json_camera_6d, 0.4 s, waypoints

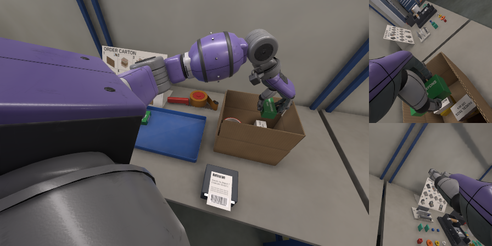R 581 240 147, 33 30 90, 57 -82 6, 30, tips 55 104 74, 26 144 97, 4 153 102, -18 147 95. L 292 -49 500, 4 56 82, -96 -20 18, 35, tips 16 -20 125, 21 -70 125, 4 -70 125, -12 -69 122. Base. Head 51 48. Camera 601, 0 -67 -75
{"right": {"position": [0.581, 0.240, 0.147], "rotation": [-0.753, -0.490, 0.439, 0.569, -0.820, 0.062], "gripper": 0.030, "thumb": [0.055, 0.104, 0.074], "index": [0.026, 0.144, 0.097], "middle": [0.004, 0.153, 0.102], "ring": [-0.018, 0.147, 0.095]}, "left": {"position": [0.292, -0.049, 0.500], "rotation": [-0.263, 0.802, -0.537, -0.964, -0.196, 0.179], "gripper": 0.035, "thumb": [0.016, -0.020, 0.125], "index": [0.021, -0.070, 0.125], "middle": [0.004, -0.070, 0.125], "ring": [-0.012, -0.069, 0.122]}, "base": [0.000, 0.000, 0.000], "head": [0.886, 0.841]}

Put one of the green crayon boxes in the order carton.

{"right": {"position": [0.581, 0.240, 0.147], "rotation": [-0.752, -0.491, 0.439, 0.571, -0.818, 0.062], "gripper": 0.029, "thumb": [0.055, 0.104, 0.074], "index": [0.026, 0.144, 0.097], "middle": [0.004, 0.153, 0.103], "ring": [-0.018, 0.147, 0.095]}, "left": {"position": [0.292, -0.016, 0.535], "rotation": [-0.263, 0.802, -0.536, -0.964, -0.196, 0.179], "gripper": 0.021, "thumb": [0.014, -0.034, 0.122], "index": [0.021, -0.064, 0.124], "middle": [0.004, -0.067, 0.124], "ring": [-0.013, -0.067, 0.122]}, "base": [0.000, 0.000, 0.000], "head": [0.885, 0.840]}
